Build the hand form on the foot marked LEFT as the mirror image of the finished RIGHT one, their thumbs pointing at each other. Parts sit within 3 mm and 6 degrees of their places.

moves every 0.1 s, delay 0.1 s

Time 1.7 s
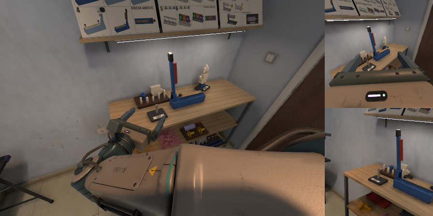C541 R490573329540506591592498460110e537522251

hold
B505500505
B516500518
B532501537
B546502554
B557503565
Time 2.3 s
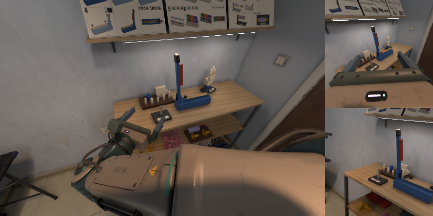C541 R490572329540506591592498460110e538522249

R499500500 B561504569
R499500500 B560504569
B553503561
B543502547
B528501530
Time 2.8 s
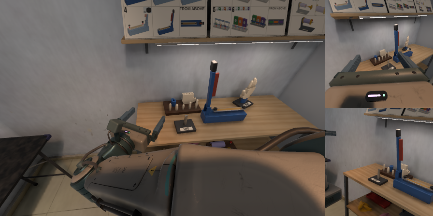C541 R490573329540506591592498460110e538522249

B512501513
R501499498
hold
hold
hold
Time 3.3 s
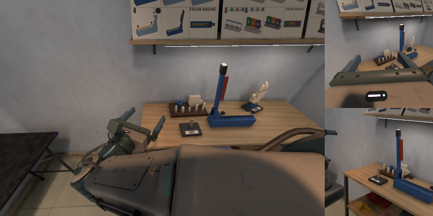C541 R490572329540506591592498460110e537522251

hold
R501500501500500500460 B500500500
R501503506499500500460
R503506513498499501466
R506512525495499502500
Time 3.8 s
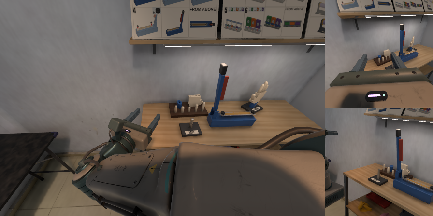C541 R490573330540507591592498460070e537522252

R509517536493498503500
R510522545491498503500
R511525550490497503500
R513526552490496503500
R514526552490495503500
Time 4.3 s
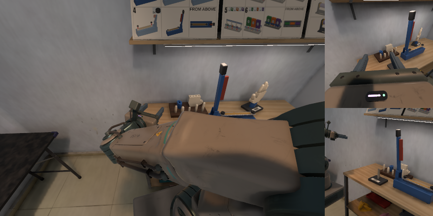C541 R496584353536523591593497464064e533520257

R515526551490495503500
R515526551489495503500
R515527550489495503500
R516527550489494503500
R517527549489493503500
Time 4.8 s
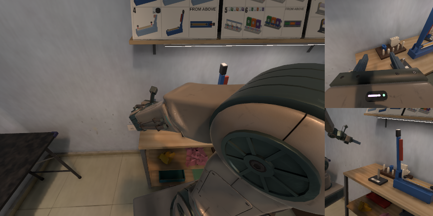C541 R504597376528540587596495472064e529519267

R518527549489492503500
R519527548490491503500
R521528547490491503500
R523529546489490502500
R524529544489488502500
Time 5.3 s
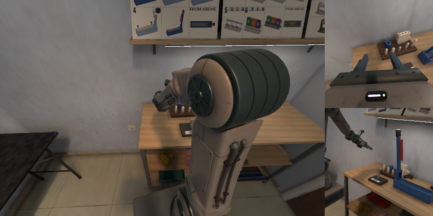C541 R514611400514557581599496486064e525521286

R526529542489486502500
R528530539489485501500
R530530538488484501500
R531530537488484501500
R531530537489484500500
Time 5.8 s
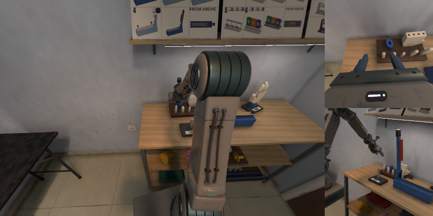C541 R529628422492574566599498514064e534530314

R529531536490484499500
R523531533492487499500
R516530529494490499500
R506524521496494500500
R501517513
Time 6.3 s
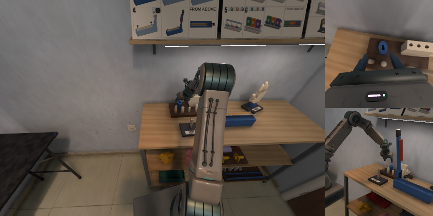C541 R540642436481583553594500533064e541542331

R499508506
hold
R500500500
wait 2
R501506503500501499500
R502513507
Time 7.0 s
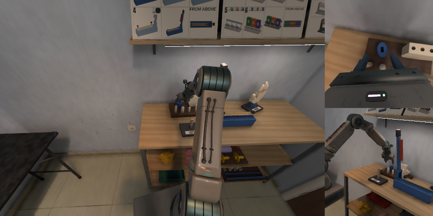C541 R540646439481583552594500534064e542547336

R502523511500502499500
R502528515500502499500
R500530516500502499500
R498526516
R497519512
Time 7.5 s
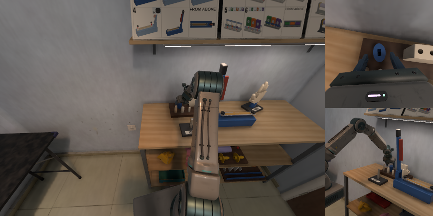C541 R540657444484584552595499532064e541555343

R498512507
R499506503
hold
hold
R499499500499500500460
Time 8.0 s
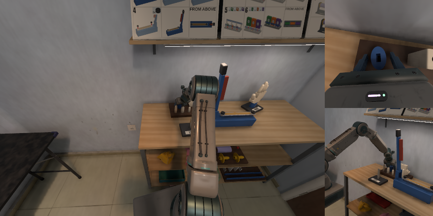C541 R540663448484583553595499531064e541560347

R499500500499500500460
R500500500500500500460
R501500500500500500463
hold
hold
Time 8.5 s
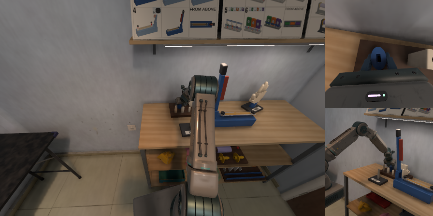C541 R540662448484584552595499531037e540560348

hold
hold
R500494500
R500486500
R501472498501502500500
R502463494502506500500
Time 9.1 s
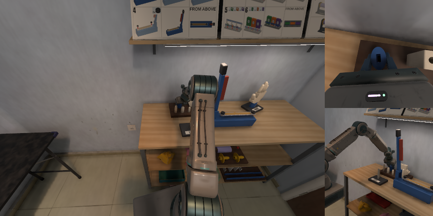C541 R539659448484584552595499531037e539557346

R504464488503511501500
R505471484504516501500
R506478481504518501500
R507480481504519500500
R508481480504519500500
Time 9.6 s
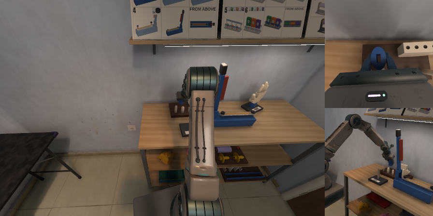C541 R541645442494580559599499511037e532546336

R507482480504519499500
R507483479504520499500
R507484480503520499500
R508485480503519499500
R508486479502519499500
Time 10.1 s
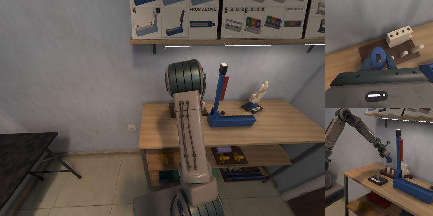C541 R545635432516576563597499477037e515539326

R508487478502520499500
R507488478501520499500
R507490479501520498500
R508491478500520498500
R507493478500520499500
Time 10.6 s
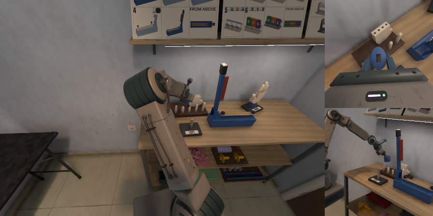C541 R549628421537573557584499446037e489544319

R507494477499519500500
R507497477498519501500
R506499477497519501500
R506502477497520502500
R505504477497520503500e484524505
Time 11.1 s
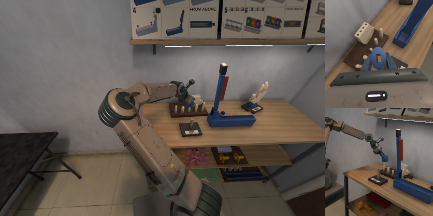C541 R553625408555574538558499419037e466562318

R506506476497519504500
R505506476497519504500
R505507477498519504500
R504507478498519505500
R504512478498517505500
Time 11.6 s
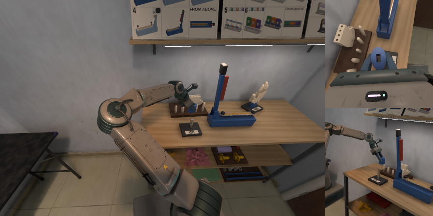C541 R555628397559579518531499405037e463570320

R504516481499515504500
R502518487499510503500
R501516494500505501500
R500510498500502500500
hold
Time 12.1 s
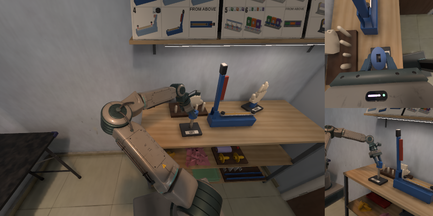C541 R556635389556582504510499400037e462575324

hold
hold
R501502500500500501500
R500505500
R500506499
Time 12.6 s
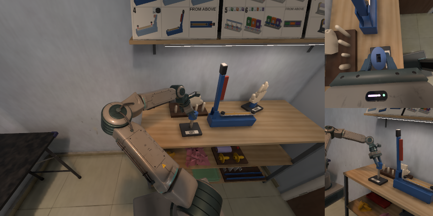C541 R556637389556583504509499400037e462576324

R500505499
R500505500
R501505501
hold
hold
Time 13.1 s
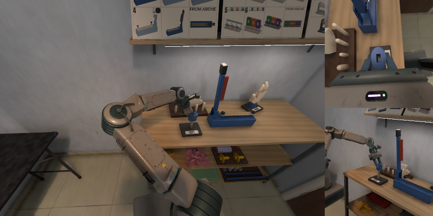C541 R556640389556583504509499400037e462577325

hold
R500506500
R500513499
R500522499
R500527500
R500530500
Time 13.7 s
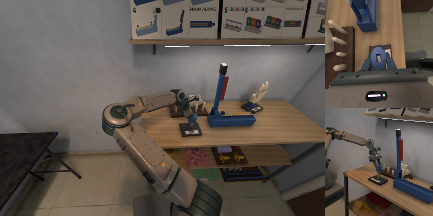C541 R556645389556583504509499400037e462579326

R500530500
R500527499
R500523499
R500516499
R500510499
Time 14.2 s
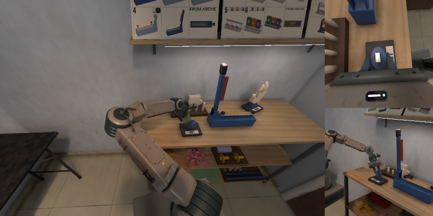C541 R556659389556583504509499400037e461585329

R500505499
R500502499500500500518
hold
hold
hold
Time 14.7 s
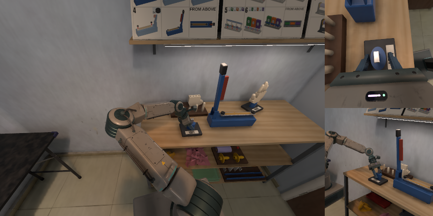C541 R556662389556583504509499400055e461587330

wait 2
R497493500
R493485500
R486472500
R481461501500500499500
R483453509500500497500
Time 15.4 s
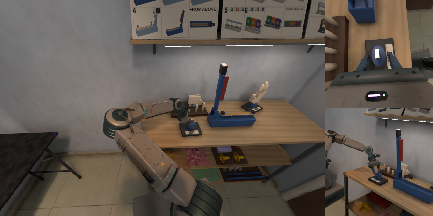C541 R553656389556583505509499400055e459584327

R490451519500500494500
R500459535500500493500
R506470547501500492500
R510483556501500493500
R510492558501500494500
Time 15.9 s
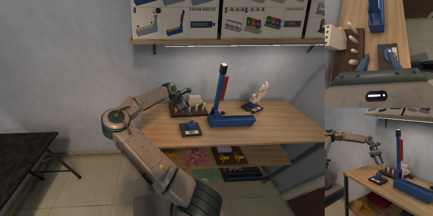C541 R550634404565576505509499400055e462587331

R509498559501500495500
R509501560501499496500
R509503560500499496500
R510504559500499497500
R513508553501499497500
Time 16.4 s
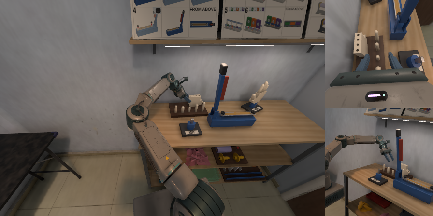C541 R554632431571571505509499400055e477596347

R517512545
R517514529501500499500
R515512515
R508507505
hold
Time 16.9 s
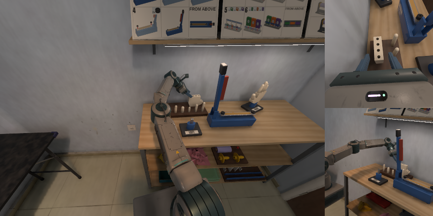C541 R561638450573568505508499400055e501604360

R500501500
hold
hold
R503503500
R507508500
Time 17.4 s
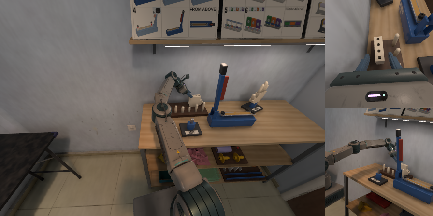C541 R562638450573568506509499400055e501604361

R513515501501499500500
R517519501
R517518501
R516515501
R512511501
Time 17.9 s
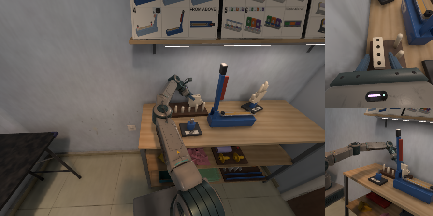C541 R569646451573568507510500400055e503609362

R507507501
R503503501
hold
hold
R500500500500500500460
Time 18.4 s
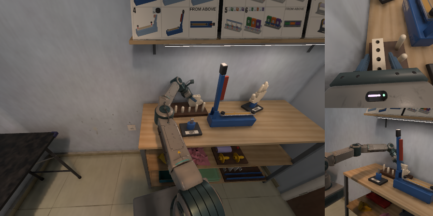C541 R572649451573568507510500400055e505610362

R500500500500500500460
R500500500500500500462
hold
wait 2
R500494500
R500485499
